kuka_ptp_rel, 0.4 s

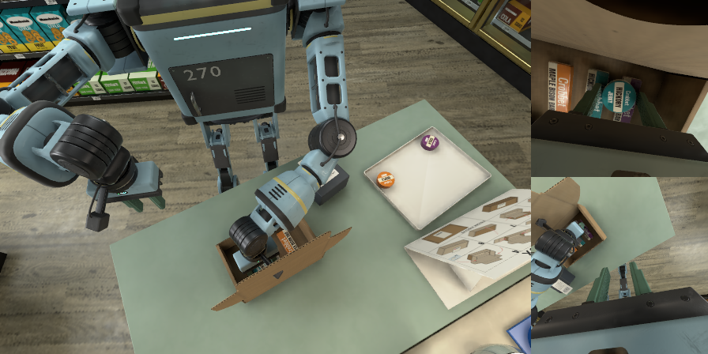R joints 101 36 -73 101 -84 107 -114, 442 -169 1159, 0 1 -100, 0 -100 -1, 35. L joints 68 4 -79 60 -131 79 -101, 526 27 818, 16 6 -98, 38 -93 0, 63. Torso joints 511. Base. Camera 709 73 1703, -47 0 -88, 12 99 -7

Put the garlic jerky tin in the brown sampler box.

L: PTP_REL {A1 1.80, A2 1.72, A3 0.64, A4 4.48, A5 1.28, A6 3.29, A7 1.34}
